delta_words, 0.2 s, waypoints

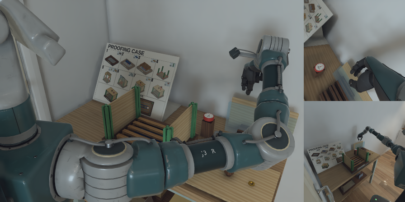R 340 433 853, -1 100 5, 11 -5 99, 14, tips 15 32 124, 24 61 126, 6 61 126, -10 40 66, -21 39 60. Base. Camera 662, -1 49 87, 100 1 0

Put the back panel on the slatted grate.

R right 53 down 13 away 21 cw 13 tipright 1 open 1t500500500m500500500r500500500l500500500 B500500500
